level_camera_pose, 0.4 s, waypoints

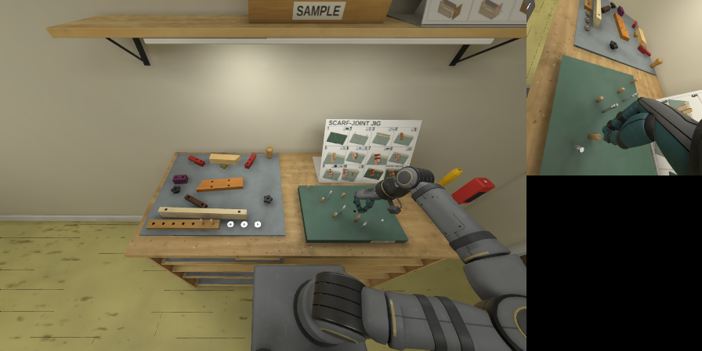R 368 576 336, 19 96 -20, -68 28 68, 0, tips 12 36 104, 20 42 106, 5 43 105. Base. Head 0 49. Camera 1544, 0 75 66, 100 0 0
R592644334519596480432528568000t500500500i500500500m500500500 B500500500 E500500

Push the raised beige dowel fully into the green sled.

R592649333520596480433528568000t500504499i499497499m500498500
